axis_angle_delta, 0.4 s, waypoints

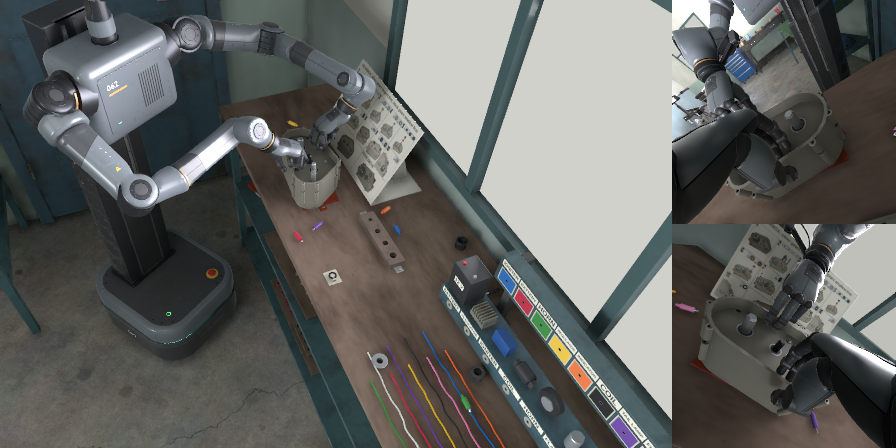R 457 238 120, 0 6 -100, 58 81 5, 22, tips 17 28 124, 25 67 124, 6 66 124, -13 42 61. L 475 391 121, -3 -1 -100, 40 92 -3, 23, tips 17 -27 124, 26 -69 124, 6 -65 124, -13 -40 62. Base. Camera 1255 -766 1303, -35 57 -75, 82 57 5

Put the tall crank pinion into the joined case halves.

right position: 0.0 0.0 0.0; rotation: -0.86 -0.19 0.47 0.1; gripper: 2.3; thumb: 0.0 0.0 0.0; index: 0.0 -0.1 0.0; middle: 0.0 0.0 0.0; ring: 0.0 -0.2 0.6
left position: 0.0 0.0 0.0; gripper: 2.3; thumb: 0.0 0.1 0.0; index: 0.0 0.2 0.0; middle: 0.0 -0.1 0.0; ring: 0.0 0.0 0.3
base: 0.0 0.0 0.0
